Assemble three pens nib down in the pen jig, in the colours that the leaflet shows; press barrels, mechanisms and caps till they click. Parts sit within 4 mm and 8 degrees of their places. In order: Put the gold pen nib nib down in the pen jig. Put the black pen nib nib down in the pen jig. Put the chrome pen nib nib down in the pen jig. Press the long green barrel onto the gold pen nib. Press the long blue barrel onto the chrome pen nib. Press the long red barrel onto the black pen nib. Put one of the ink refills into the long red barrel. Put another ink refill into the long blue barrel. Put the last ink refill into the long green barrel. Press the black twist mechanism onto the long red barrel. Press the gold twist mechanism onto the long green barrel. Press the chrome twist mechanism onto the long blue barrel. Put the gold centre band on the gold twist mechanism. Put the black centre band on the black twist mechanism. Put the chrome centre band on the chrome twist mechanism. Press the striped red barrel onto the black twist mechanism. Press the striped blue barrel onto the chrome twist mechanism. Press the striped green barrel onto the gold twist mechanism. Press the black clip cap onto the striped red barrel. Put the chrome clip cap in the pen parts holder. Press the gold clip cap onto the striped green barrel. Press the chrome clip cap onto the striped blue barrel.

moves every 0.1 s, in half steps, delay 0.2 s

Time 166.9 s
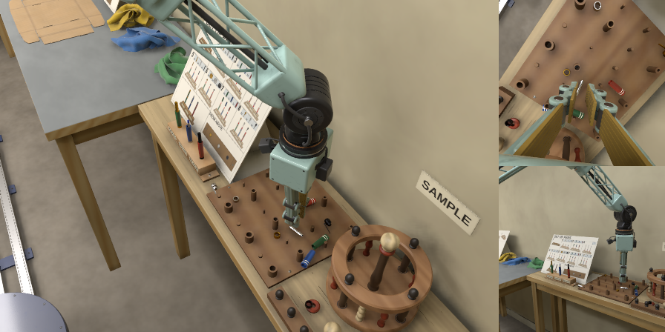C545 R522701406499600507559495581019e431543395

R501508502498520507500
R500502500499508503500
R498500501500502500500
hold
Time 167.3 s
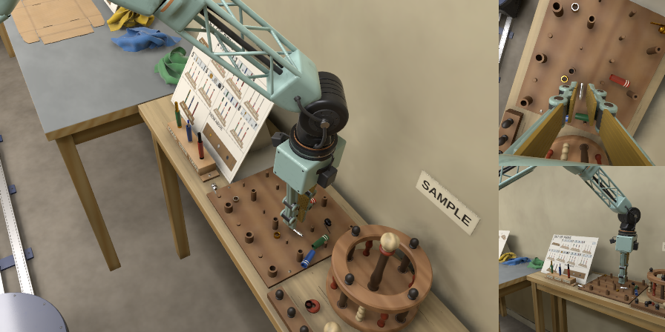C545 R522703407494600506573500568019e433547395

hold
R500516500
R500530500
R499538503
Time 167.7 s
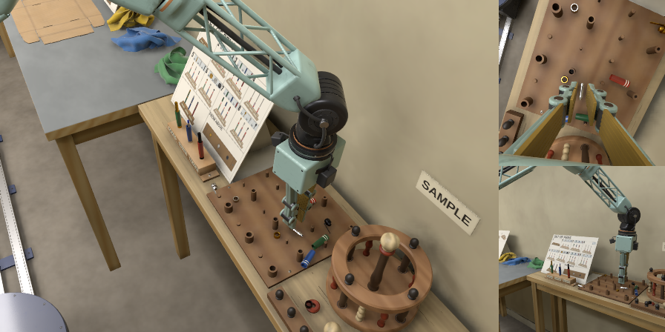C545 R522704407494600507573500569019e434548395

R499532503
R500522500
R500514500
R500506500
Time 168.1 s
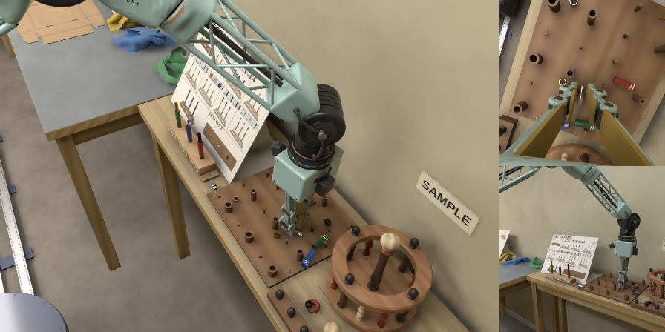C545 R522711407494600507573500569019e436552396

hold
hold
R500500500500498500491
R500500500500498500491
R500500500500500500481
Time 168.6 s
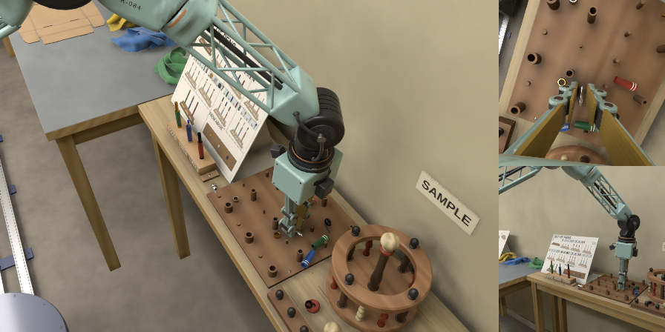C545 R522711407494600506572500569019e436552396

hold
hold
hold
hold
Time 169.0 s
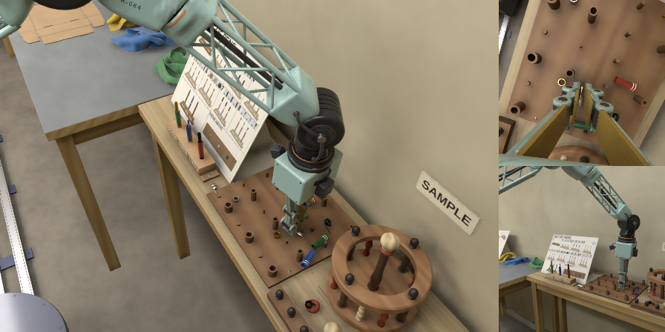C545 R522711407494600506572500569009e436552396

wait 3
R500492500
R500482500
R498464501
R497448503502502499500
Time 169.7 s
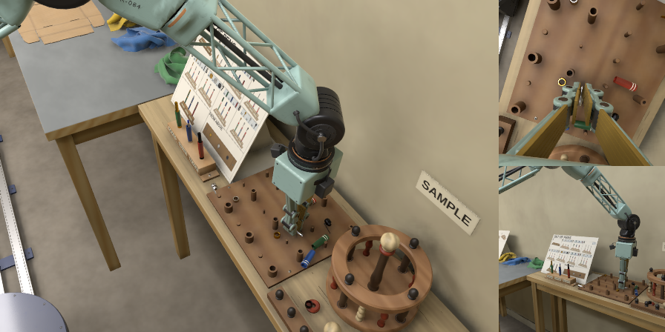C545 R522709407494600507572500569008e436551396

R482426516514510497500
R466414532528520495500
R449416549540526493500
R439426558546530493500
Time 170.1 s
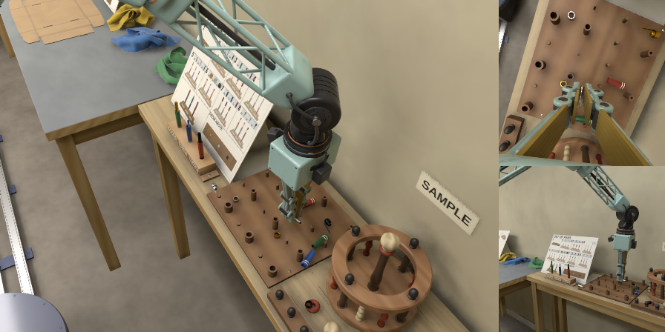C545 R518696410498599515577492563008e428538393

R436442561547528497500
R437452559546526499500
R440464560547524501500
R438470561547522503500
